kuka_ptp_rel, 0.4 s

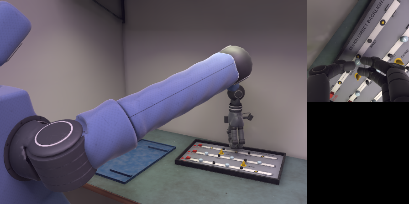R joints 111 32 -131 63 -71 29 -90, 962 -444 41, -1 0 -100, -87 -49 1, 7, tips 0 -17 159, 15 15 161, -15 9 159. Torso joints 539. Base. Camera -411 -719 635, 86 44 -26, 44 -90 -3

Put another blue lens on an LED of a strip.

PTP_REL {A1 -0.84, A2 0.27, A3 0.04, A4 -0.14, A5 0.69, A6 -0.48, A7 -0.02}
GRIP(0.0)
